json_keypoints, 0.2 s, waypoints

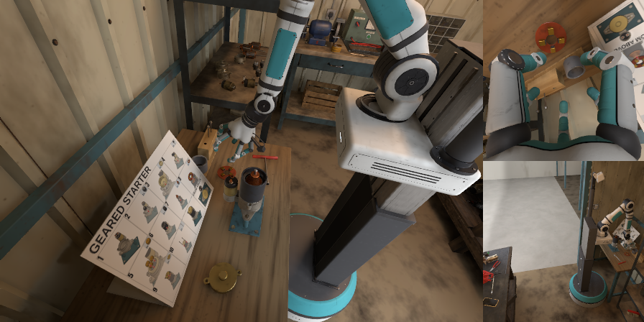R 504 39 931, 43 3 -90, 89 15 43, 93, tips 0 -55 146, 52 -17 146, 32 44 147, -31 44 147, -52 -17 146. Camera 325 665 1498, 14 -70 -70, -96 -27 8
{"arm": {"points": [452.5, 35.4, 1039.4, 454.1, 30.7, 906.9, 554.4, 47.8, 955.5], "thumb": [0.0, -55.0, 146.3], "index": [51.8, -16.9, 146.3], "middle": [31.7, 44.0, 146.5], "ring": [-31.5, 43.9, 146.7], "little": [-51.9, -16.8, 146.2]}}

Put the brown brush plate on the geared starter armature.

{"arm": {"points": [464.7, 35.9, 1022.0, 451.8, 30.2, 890.0, 557.5, 47.8, 927.8], "thumb": [0.0, -55.6, 146.4], "index": [52.1, -17.0, 146.3], "middle": [32.0, 44.6, 146.5], "ring": [-31.7, 44.1, 146.7], "little": [-52.2, -16.9, 146.3]}}
